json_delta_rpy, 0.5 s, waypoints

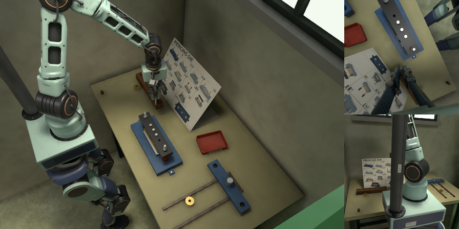R 412 5 197, 1 1 -100, -96 26 0, 12. Base. Camera 88 -711 1099, 30 52 -80, 88 -48 2

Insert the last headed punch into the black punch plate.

{"arm": {"position": {"x": -68.3, "y": -167.6, "z": 13.5}, "rotation": {"roll": -0.3, "pitch": 0.2, "yaw": 0.0}, "grip": 0.00}}
